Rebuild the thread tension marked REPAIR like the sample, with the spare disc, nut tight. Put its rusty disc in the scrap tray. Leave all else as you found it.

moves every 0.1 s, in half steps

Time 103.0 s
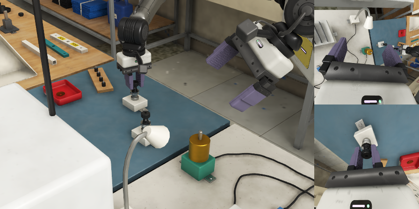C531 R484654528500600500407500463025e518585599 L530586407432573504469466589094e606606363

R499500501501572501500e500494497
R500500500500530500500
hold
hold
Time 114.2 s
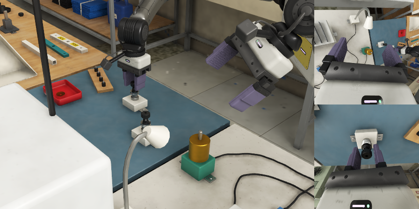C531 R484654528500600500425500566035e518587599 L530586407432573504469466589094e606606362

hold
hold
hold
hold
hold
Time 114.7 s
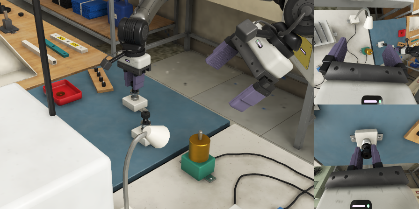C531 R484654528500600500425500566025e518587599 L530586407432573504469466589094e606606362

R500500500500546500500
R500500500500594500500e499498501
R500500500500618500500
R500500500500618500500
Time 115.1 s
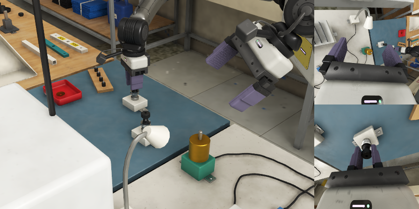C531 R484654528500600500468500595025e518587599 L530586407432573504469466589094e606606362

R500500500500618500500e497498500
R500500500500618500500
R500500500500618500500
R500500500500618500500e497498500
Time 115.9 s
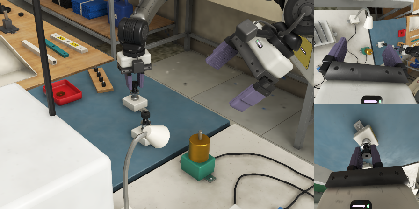C531 R484654529500600500597500524025e518587600 L530586407432573504469466589094e606606363

R499500499500618500500
R499500499500620500500e501492499
R499500499500620500500
R499500499500618500500
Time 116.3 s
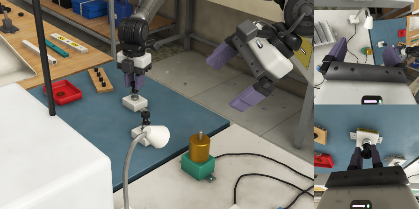C531 R484654529500600500583500444025e518586599 L530587407432573504469466589094e606606362

R499500499500618500500
R499500499500618500500e500494497
R499500499500620500500
R499500499500616500500
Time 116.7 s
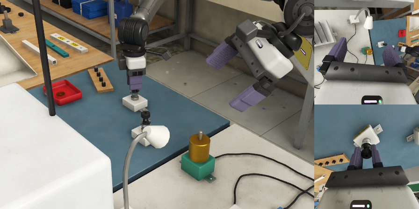C531 R484654528500600500526500403025e518586599 L530586407432573504469466589094e606606362

R501500499500590500500
R501500499500562500500
R501500499500546500500
R501500499500542500500
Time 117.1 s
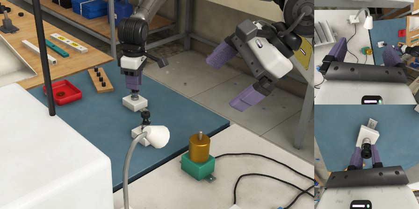C531 R484654528500600500467500406024e518586599 L530586407432573504469466589094e606606362

R501500499500544500500e500496500
R500500500500544500500
R499500499500542500500
R499500499500542500500
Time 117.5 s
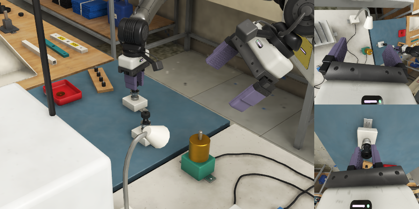C531 R484654528500600500442500419025e518586599 L530586407432573504469466589094e606606363

R500500500500542500500
R500500500500540500500e500496500
R500500500500540500500
R499500499500538500500
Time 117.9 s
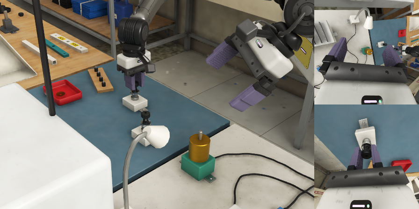C531 R484654528500600500422500437024e518586599 L530586407432573504469466589094e606606363

R499500499500528500500
hold
hold
hold
R500500500500502500515
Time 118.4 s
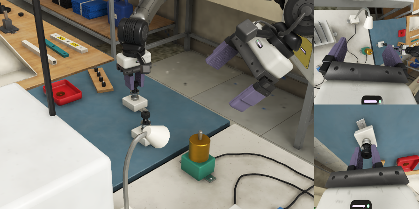C531 R484654528500600500416500446024e518586599 L530586407432573504469466589094e606606363

hold
hold
hold
hold
hold
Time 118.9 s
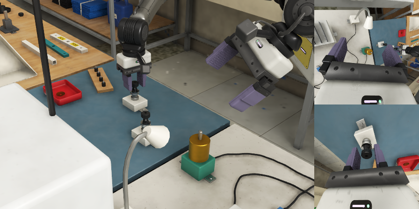C531 R484654528500600500415500447039e518586599 L530586407432573504469466589094e606606363

hold
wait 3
R500494500
R500488500
R500476500
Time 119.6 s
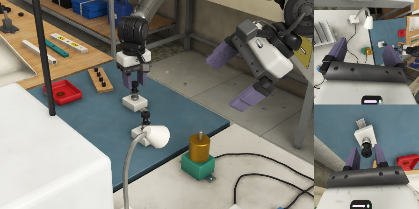C531 R484653528500600500415500447039e518586599 L530586407432573504469466589094e606606363

R500462500
R500444500e503462503
R499432499499500501520
R500432500
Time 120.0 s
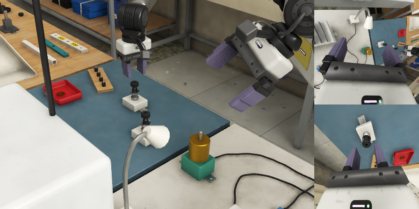C531 R484641528500600500415499447039e519579600 L530586407432573504469466589094e606606362

R500440500
R500458500501500499500
R500472500
hold
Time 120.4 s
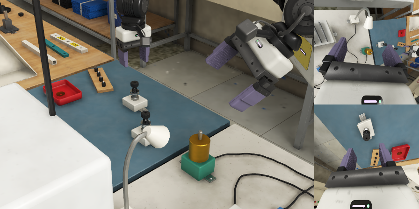C531 R484633528500600500415500447059e520575601 L530586407432573504469466589094e606606362

hold
hold
R500500500
hold
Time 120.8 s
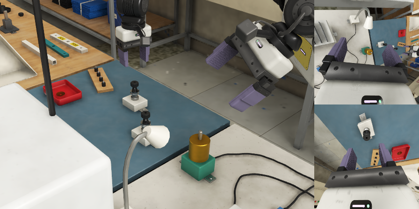C531 R484633528500600500415500447059e520575601 L530586407432573504469466589094e606606362

hold
hold
hold
hold
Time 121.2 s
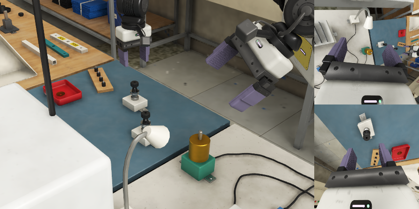C531 R484633528500600500415500447059e520575601 L530586407432573504469466589094e606606362

done
